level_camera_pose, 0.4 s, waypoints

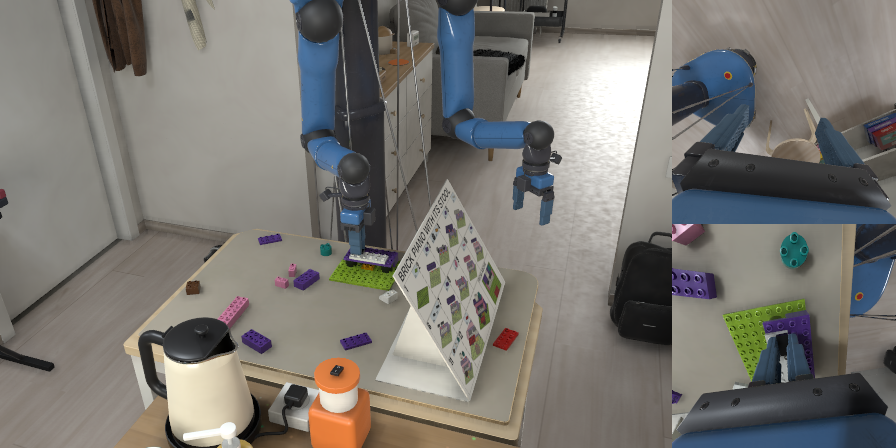R 7 874 1432, 0 100 0, 37 0 93, 15. L 483 867 1560, 0 100 0, 45 0 -89, 94. Base. Camera 938, -3 49 87, 100 6 0
R502719608500600500537500593015 L621717640500600500545500411094 B500500500

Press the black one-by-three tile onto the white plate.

R502718608500600501537499593030
